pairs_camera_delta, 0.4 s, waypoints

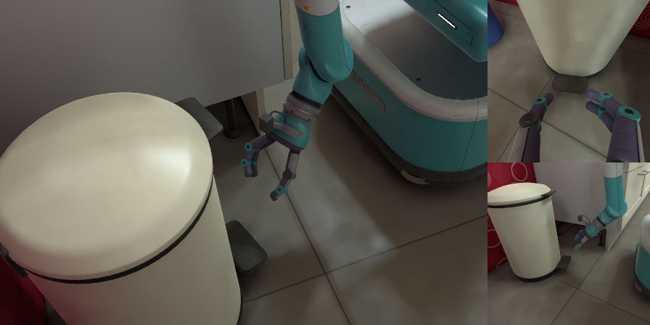R 36 31 997, -43 87 25, -72 -49 49, 44, tips 0 -29 129, 10 30 119, -10 30 119. Camera 962, -10 -62 -78

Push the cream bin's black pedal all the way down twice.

position x=+0 y=+0 z=+0 grip=+62 thumb thumb_x=+0 thumb_y=-34 thumb_z=-7 index index_x=+0 index_y=+33 index_z=+4 middle middle_x=+0 middle_y=+33 middle_z=+4
